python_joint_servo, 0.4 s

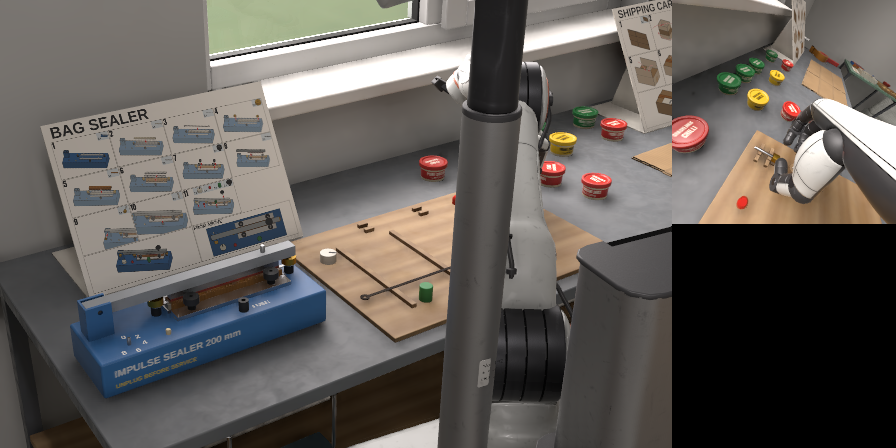R joints 28 45 67 -52 52 66, 734 -442 47, 15 0 -99, 14 -99 2, 15, tips 24 41 155, 25 92 156, 9 62 105, -14 57 94, -31 56 84. Torso joints 388. Base. Camera -729 631 887, 80 -39 -47, -43 -90 1
arm.servo_j([0.483, 0.788, 1.171, -0.910, 0.904, 1.152])
arm.gripper.move(0.015)
arm.move_thumb(0.024, 0.041, 0.155)
arm.move_index(0.025, 0.092, 0.156)
arm.move_middle(0.009, 0.062, 0.105)
arm.move_ring(-0.014, 0.057, 0.094)
arm.move_little(-0.031, 0.056, 0.084)
torso.move(0.388)
base.move(0.000, 0.000, 0.000)

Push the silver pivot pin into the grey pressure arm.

arm.servo_j([0.479, 0.793, 1.174, -0.925, 0.901, 1.173])
arm.move_index(0.025, 0.092, 0.157)
arm.move_little(-0.030, 0.056, 0.084)
